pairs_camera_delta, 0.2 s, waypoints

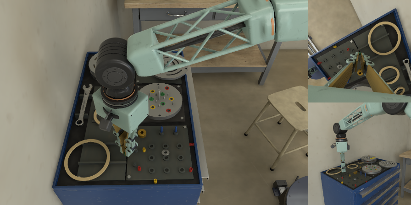R -85 142 816, -1 67 74, -82 -43 38, 8. Camera 763, 0 -67 -74

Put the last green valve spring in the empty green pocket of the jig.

position x=+11 y=-37 z=-12 rotation rx=+0.0 ry=+2.4 rz=+2.6 grip=-8
